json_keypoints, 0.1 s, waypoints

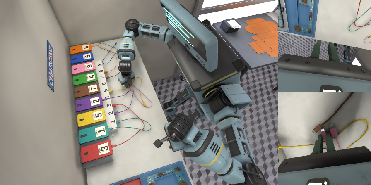R 450 -182 862, 0 1 -100, -95 -31 0, 11. L 370 342 1092, 1 2 -100, -2 -100 -2, 23. Base. Camera 566 494 1857, -15 -51 -85, -96 29 0
{"right": {"points": [449.7, -183.2, 982.1, 464.4, -177.4, 862.1, 434.8, -187.2, 862.1]}, "left": {"points": [368.5, 340.6, 1212.1, 369.3, 320.8, 1091.7, 370.3, 364.0, 1092.4]}, "base": [0.0, 0.0, 0.000]}

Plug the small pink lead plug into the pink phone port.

{"right": {"points": [446.5, -183.0, 1002.6, 456.2, -178.3, 882.6, 437.2, -184.7, 882.5]}, "left": {"points": [368.1, 340.4, 1211.8, 370.1, 321.1, 1091.4, 371.1, 364.3, 1092.3]}}
